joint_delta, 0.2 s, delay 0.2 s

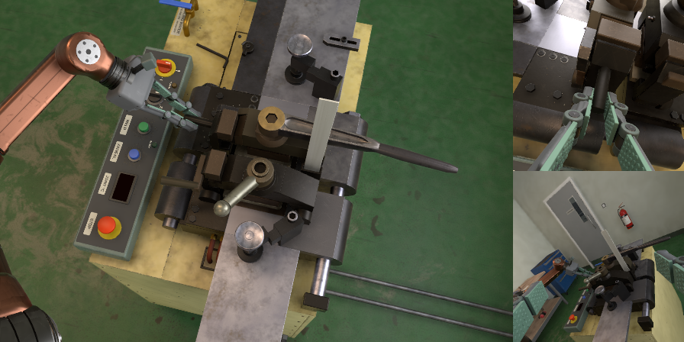R joints 37 26 3 104 -75 78 -23, 495 -52 1343, 7 100 -7, 95 -8 -30, 138. L joints -36 56 41 77 -69 74 -78, 302 698 1012, 64 -34 -69, -46 -89 1, 17. Torso joints 506. Camera 319 149 2067, 9 35 -93, 97 -25 0

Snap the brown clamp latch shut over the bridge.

R501497497497501501497500 L494480522483529516460547
